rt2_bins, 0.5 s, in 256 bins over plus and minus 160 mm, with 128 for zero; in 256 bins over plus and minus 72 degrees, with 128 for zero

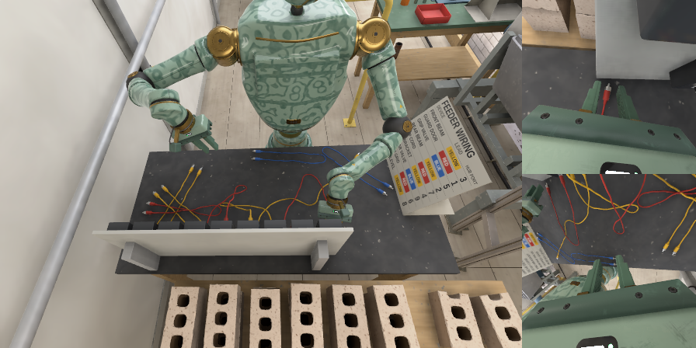R 369 -287 314, -1 35 -94, 6 -94 -35, 26. L 589 110 64, 65 -12 -75, -19 -98 -2, 29. Base. Camera 859 -71 969, -51 -7 -86, -1 100 -7

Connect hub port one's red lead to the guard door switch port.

0 128 128 128 128 128 128 196 128 126 94 128 128 125 187 128 128 128
